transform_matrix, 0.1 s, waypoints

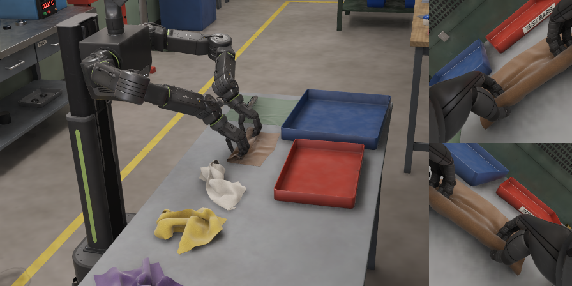R 564 -175 836, 2 12 -99, 100 0 2, 24, tips 13 22 104, 18 58 105, 4 59 105, -11 57 102, -23 56 92. L 567 -28 836, 2 -12 -99, -100 0 -2, 24, tips 12 -23 104, 17 -59 106, 3 -60 105, -11 -53 102, -24 -56 92. Base. Camera 1103 -1980 1757, -30 86 -43, 95 30 -5
right matrix: 0.001 1.000 0.019 0.564 0.993 -0.003 0.120 -0.175 0.120 0.019 -0.993 0.836; gripper: 0.024; thumb: 0.013 0.022 0.104; index: 0.018 0.058 0.105; middle: 0.004 0.059 0.105; ring: -0.011 0.057 0.102; little: -0.023 0.056 0.092
left matrix: 0.001 -1.000 0.017 0.567 -0.993 -0.003 -0.121 -0.028 0.121 -0.017 -0.992 0.836; gripper: 0.024; thumb: 0.012 -0.023 0.104; index: 0.017 -0.059 0.106; middle: 0.003 -0.060 0.105; ring: -0.011 -0.053 0.102; little: -0.024 -0.056 0.092
base: 0.000 0.000 0.000

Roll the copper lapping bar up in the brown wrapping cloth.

right matrix: 0.002 1.000 0.017 0.541 0.993 -0.004 0.120 -0.175 0.120 0.017 -0.993 0.836; gripper: 0.022; thumb: 0.013 0.024 0.104; index: 0.018 0.057 0.105; middle: 0.004 0.060 0.104; ring: -0.011 0.055 0.102
left matrix: 0.000 -1.000 0.015 0.543 -0.993 -0.002 -0.121 -0.028 0.121 -0.015 -0.993 0.835; gripper: 0.021; thumb: 0.012 -0.025 0.104; index: 0.017 -0.056 0.105; middle: 0.003 -0.058 0.105; little: -0.024 -0.055 0.092
base: 0.000 0.001 0.001
